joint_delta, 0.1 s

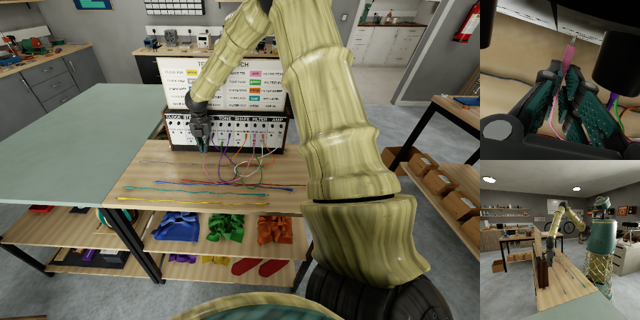R joints 135 21 6 94 -33 -41 54, 805 -364 72, 5 -4 -100, -64 -76 0, 8. Torso joints 625. Base. Head -37 40. Camera 118 -51 622, 61 -46 -65, -60 -80 0

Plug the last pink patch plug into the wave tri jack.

R499500499495499500499492 B500500500
